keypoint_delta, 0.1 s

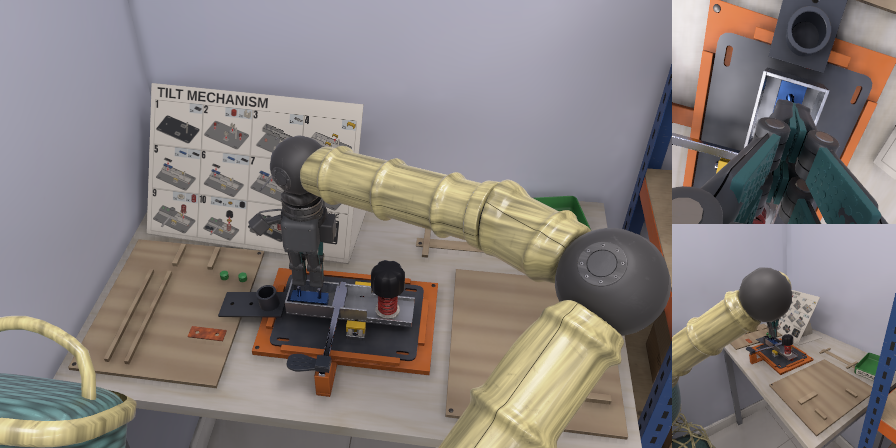R -82 873 857, -1 100 -1, 17 2 98, 0. Camera 967, -3 66 75, 100 4 0

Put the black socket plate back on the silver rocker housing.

R479495504505500498505500498
